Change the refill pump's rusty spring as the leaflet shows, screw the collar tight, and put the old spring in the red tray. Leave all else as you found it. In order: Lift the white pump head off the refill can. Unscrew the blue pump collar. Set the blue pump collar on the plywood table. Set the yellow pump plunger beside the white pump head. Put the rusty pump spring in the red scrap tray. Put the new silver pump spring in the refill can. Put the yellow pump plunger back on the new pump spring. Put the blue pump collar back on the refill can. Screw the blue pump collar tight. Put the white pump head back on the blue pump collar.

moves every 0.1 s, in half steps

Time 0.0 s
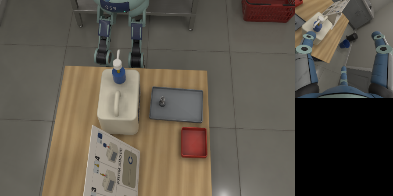C563 R443715457488551415403475499143t500418647i571541647m429541647e463664595

Rt500501500i499500500m501500500
R508506488502498500500t500512500i490494500m510494500
R519514468508494501500
R531522446516488501500t500510499i491495499m509495499
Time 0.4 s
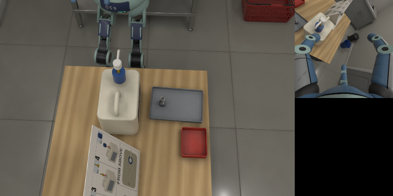C563 R445717453490555417403475495126t500429647i561535647m439535647e461663591

R542530427522484500500t500507499i491495499m509495499
R544534421529484501500t500506500i490495500m510495500
R543532425533486502500t500505500i490494500m510494500
R540530432535488502500t500506500i489494500m511494500
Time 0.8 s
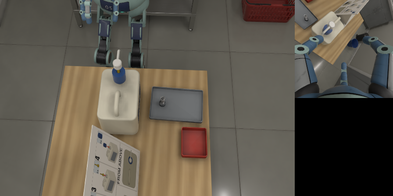C563 R455725437498572431405477479104t500437647i550529647m450529647e456659568

R537528438535490502500t500507500i490494500m510494500
R534526443535490502500t500508500i490494500m510494500
R531526448535492502500t500508500i490494500m510494500
R528526452535492502500t500509500i490494500m510494500
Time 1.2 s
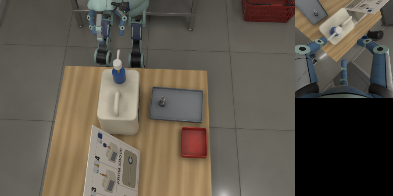C563 R461731426501587450407482468082t500445646i540523647m460523647e456661543

R524526455535492502500t500509500i490494500m510494500
R525526457537494501500t500511500i490494500m510494500
R523528457537494501500t500512500i496497500m504497500
R519530462535494502500t500512500i496498500m504498500
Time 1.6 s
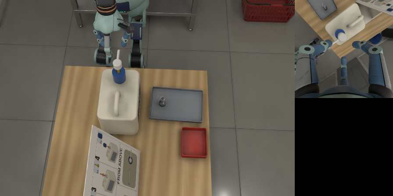C563 R467738416501598479409493458056t500460647i529516647m471516647e458670519

R516530467533496502500i499500500m501500500
R512526475529498503500t500502499i493496498m507496498
R508522486523498502500t500504500i499499500m501499500
R505514495513498502500t500504499i495497498m505497498
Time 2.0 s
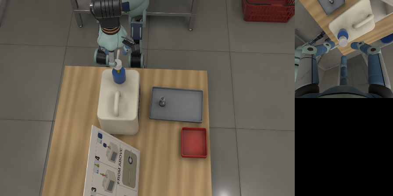C563 R470743412500600499410500456046t500466646i525514646m475514646e461682501

R502506500t500510498i491495497m509495497
Rt500501500i499499500m501499500
R498500500t500499501i505503502m495503502
hold
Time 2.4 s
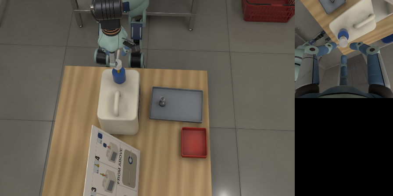C563 R470744412500600500410500455042t500470646i524514646m476514646e461683499

hold
hold
R500502500t500501500i499500500m501500500
R502514502t500502500i496498499m504498499
R504528501502500500500t500506498i491495497m509495497
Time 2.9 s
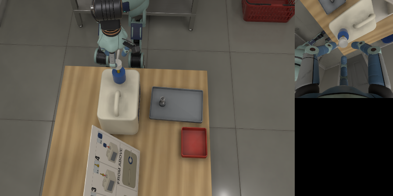C563 R470745413500600500410500455044t500470646i526515646m474515646e461683500

R504540501t500502499i497498499m503498499
R502546500t500506499i493496498m507496498
R500540500t500499501i501500501m499501501
R500530500t500503500i495497499m505497499
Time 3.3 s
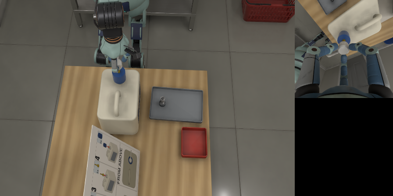C563 R470754413500600501410500455031t500475645i519511645m481511645e461684499

R500516500t500500501i501500501m499500501
Rt500506498i494496498m506496498
Rt500510496i489494495m511493495
Rt500511496i487493494m513493494
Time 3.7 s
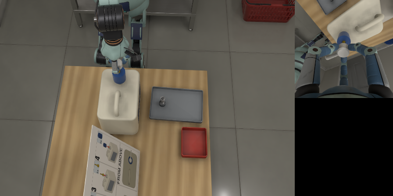C563 R470756413500600500410500456027t500477645i518510645m482510645e461684499

hold
hold
Ri488493494m512493494
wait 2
R500492500
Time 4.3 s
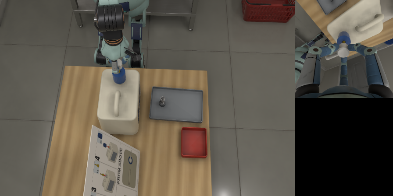C563 R470756413500600500410500456025t500478645i517510644m483510644e461684499

R500484500
R500478500
R500472502
R500470502
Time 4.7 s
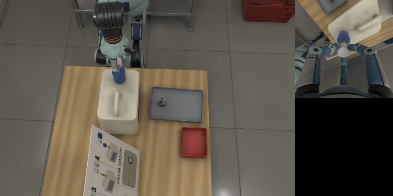C563 R470752413500600500410500455025t500478645i517510645m483510645e461684499

R500474500500500500500
R500484498
hold
R500500500
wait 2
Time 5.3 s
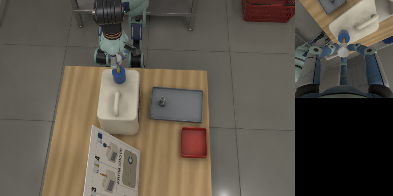C563 R470749413500600500410500455025t500478645i517510645m483510645e461684499

R488484502500508500500
R474470503500518500500
R452484503500526500500
R436512504500532500500
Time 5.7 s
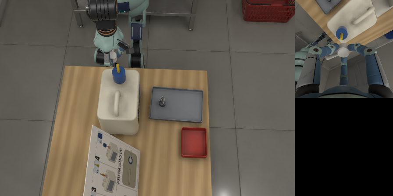C563 R464745413500600500406500466025t500478645i517510645m483510645e459683500

R429534503500536500500
R432548504500536500500
R436558504500536502500
R438566503500536502500
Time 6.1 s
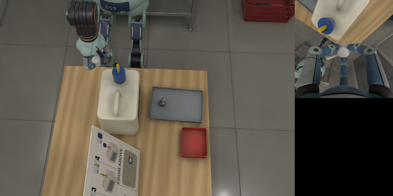C563 R449755414500600500400500493025t500478645i517510645m483510645e454683500

R442576505500536500500
R446580504498536500500
R452586503498536500500
R456592502500536500500
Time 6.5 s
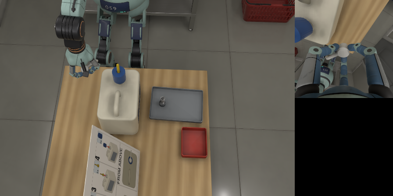C563 R438770415500600500402500518025t500478645i517510645m483510645e449686498

R462596501500536502500
R466602502500534502500
R474602503498534500500
R478602502498532500500i489492494
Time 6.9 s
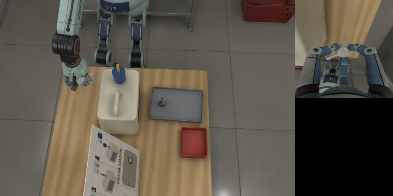C563 R430794415501600501411500546025t500478645i517510645m483510645e445693492

R484602501498530502500
R490596500498528502500
R494582501500524500500
R498560500500516500500
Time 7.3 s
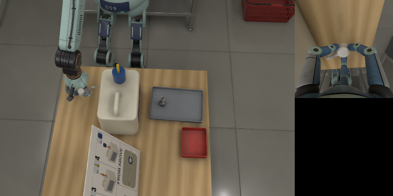C563 R427813415500600501422500562025t500478645i517509645m484510645e442702485

R500542500498508500500
R500528500m511492494
hold
R500504500
